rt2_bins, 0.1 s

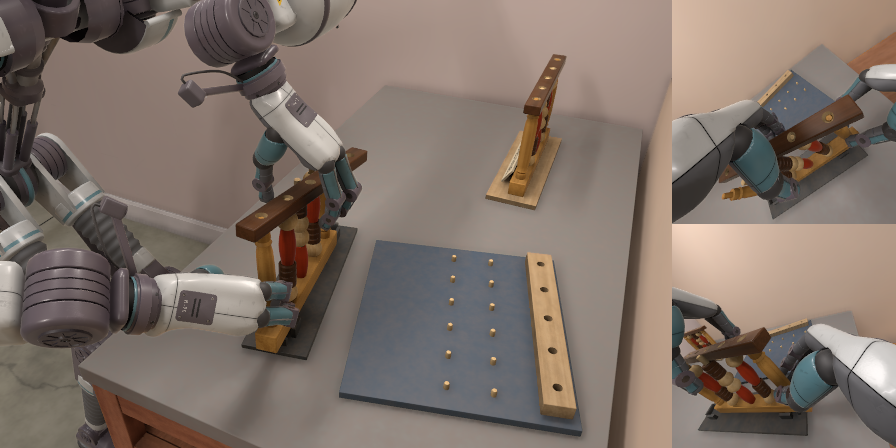R 659 -204 118, -8 82 -57, 100 10 0, 17, tips 21 39 153, 29 76 155, 5 76 154. L 642 -86 184, -20 10 -97, -97 -16 18, 74, tips 21 -11 153, 34 -105 154, 9 -105 155. Base. Camera 1012 -674 627, -38 73 -57, 89 46 0

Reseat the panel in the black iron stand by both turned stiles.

0 128 128 128 128 128 128 252 128 128 128 128 128 128 128 128 128 129 128 128 128 128 128 97 128 128 128 128 128 128 128 128 128 128 128 128
